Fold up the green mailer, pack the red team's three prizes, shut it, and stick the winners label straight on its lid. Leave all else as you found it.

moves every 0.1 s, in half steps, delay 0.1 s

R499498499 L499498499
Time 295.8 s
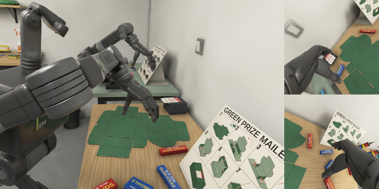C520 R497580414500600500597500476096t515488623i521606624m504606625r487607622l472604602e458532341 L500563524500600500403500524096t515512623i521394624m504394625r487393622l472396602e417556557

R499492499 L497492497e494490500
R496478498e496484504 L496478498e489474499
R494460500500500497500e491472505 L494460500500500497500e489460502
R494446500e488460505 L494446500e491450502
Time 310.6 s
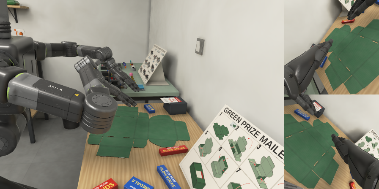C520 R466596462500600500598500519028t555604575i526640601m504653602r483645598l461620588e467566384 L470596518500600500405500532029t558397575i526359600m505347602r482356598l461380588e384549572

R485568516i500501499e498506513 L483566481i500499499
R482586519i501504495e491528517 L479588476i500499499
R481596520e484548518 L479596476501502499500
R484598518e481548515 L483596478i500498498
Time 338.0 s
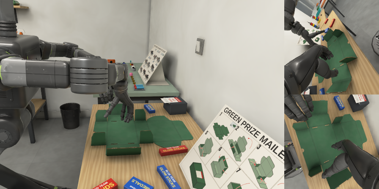C520 R469608461456585472562552558096t515487623i521601626m504606625r487606622l472604602e464537383 L447606503534594500481507598042t515483624i521425626m504425625r488422622l472424609e380553586

R480532537478538533500 L477542483507514469500t500496500i500505500m500505500r500505500l500504500
R488520522488524519500 L488530492504506480500t500497500i500503500r500504500
Lt500501500i500502500m500501500
R499498496 Lt501489498i500506499m500502500
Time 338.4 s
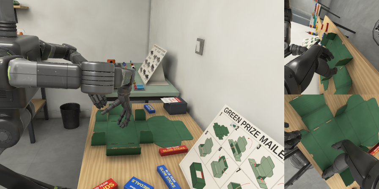C520 R466613467438574473562567541096t515487623i521601626m504606625r487606622l472604602e465541393 L444611501547588501488505599032t515478624i521430625m504430625r488429622l472428609e376556586

L499498496t500498500i500501500m500501500
Lt500492498i500505499m500503499
Lt499504501i500498500m499500500
Lm500499500
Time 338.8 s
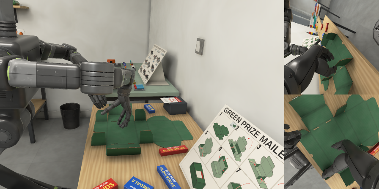C520 R466613466438574473562567541096t515487623i521601626m504606625r487606622l472604602e465541393 L444611501547588501488505599023t515471623i521434625m504432625r488430622l472428609e376556586

R500498497 Lt500504501m500499501
hold
R499498496
hold
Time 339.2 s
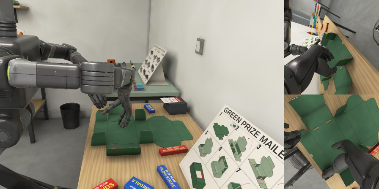C520 R466613466439574473562566541096t515487623i521601626m504606625r487606622l472604602e465541393 L444611501547588501488505599029t515475624i521431625m504431626r488430622l472428609e376556586

Lt500499500i500499500m500501500r500501500
R499518499 L497518497502498493500t500495500i500504500m500506500r500505500l500505500
R499548496 L496548496502498485500r500505500
R499564496e500530508 L495564494501498480500t500495500m500506500r500506500l500505500
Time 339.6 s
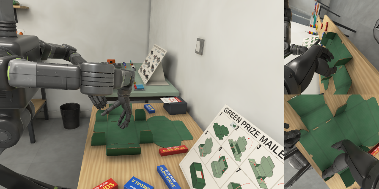C520 R466617466439574473562566541096t515487623i521601626m504606625r487606622l472604602e465544393 L444616501551586502487505599022t515472624i521433625m504435626r488434622l472432609e375559586

R499558496 L496560496502500482500t500496500i500504500m500506499r500506500l500505500
R500536497 L496536496502500487500t500496500i500504500m500506500r500506500l500505500
R495524494m500504500 L496516496t500496500i500504500m500505500r500506500l500505500
Rm500508499r500507499 L500502497t500496500i500504500m500505500r500506500l500506500
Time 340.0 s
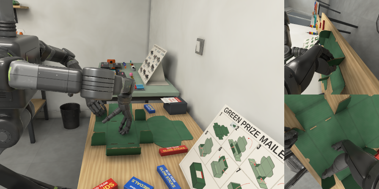C520 R467623466441576474564564542096t515487623i521601626m504599626r488600623l472604602e465547394 L444624500559581503488505599012t515467624i521438625m504442626r488441622l472438609e373565585

Ri500505498m500510499r500509498 Lt500496500i500504500m500505500r500506500l500506500
Ri500506498m500512499r500511498 Lt500496500i500504500m500505500r500506500l500506500
Ri500507497m500513498r500512497 Lt500496500i500504500m500505500r500505500l501506500
Ri500508497m499514498r500513497 Lt500496500i500504500
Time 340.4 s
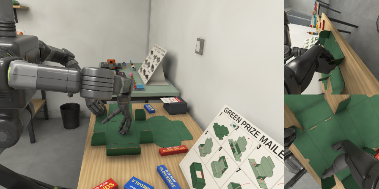C520 R467623466441577474565564542096t515487623i521602625m504600626r488601623l472604602e465546394 L444624500559581503488505599003t515463625i521443625m504447626r488448622l472445609e373565585

Ri500508497m499515498r500514496 Lt499500500i500504500m500501499
Ri500508497m499516497r500515496 Li500505500
Ri500508497m499517497r500515496 Li500505500
Ri500508497m499518497r500516495 L507496499t501487496i500504498m500504499r500504499l500503500e507494502
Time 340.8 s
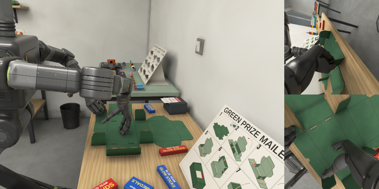C520 R466623466441577474565564542096t515487623i521604625m504601626r488602623l472604602e465546394 L444624500559581503488505599001t515464625i521447626m504448625r488449622l473447609e373565585

Rr500516495 L513492499t503476491i499508496m501507498e510492502
Ri500507497m499518496r500516495 L518488500t504469486i499511493m501508496e511492501
Rm500519496r500517494 L521488500t503471487i499512494m501508496r501505497e510494499
Rm500519496 L524488500500500508500m500509495r501507497e523488498
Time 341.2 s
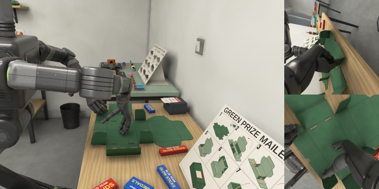C520 R466623466442577474565564542096t515487623i521607624m504603625r487604622l472604602e465546394 L446623501559581503488505599000t516460624i521448624m505448626r487449623l473450609e375563585

R497522494498498510500m500520496r500517494 L527488500496500522500t502473488m500510495e540472499
Ri500504498r500517494 L530486500494502532500
Ri500503499m500520496r500518493 L531486502495502537500r502508496
Ri501500500m500520496 L531488499495502537500
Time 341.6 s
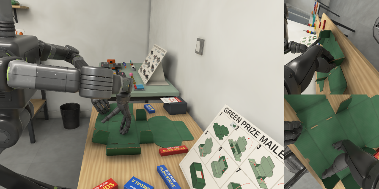C520 R466623466442577474565564541096t515487623i521609623m504604625r487605622l472604602e465546394 L449621501542591500488505599000t516461624i522449624m504449626r486450623l473450609e384557584

Ri500498501 L531490499494500538500
Ri500497501m500521495 L533492500494500538500
Ri500497501r500517493 L534496502494500538500t502471487i498510496
Rm500521495 L534498499494500538500
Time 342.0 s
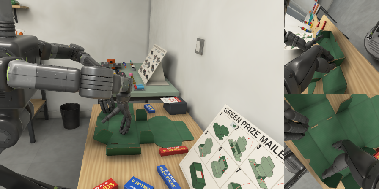C520 R466623466442577474565563541096t515487623i521606624m504605625r487607622l472604602e465546394 L453620501516599497488505599000t516461625i521449624m504449625r487450622l473450609e394556581

L533500500495500539500
L533504500497502538500
Rm500521495r501516494 L533506500495502537500
Rm500522495 L533510500494500538500
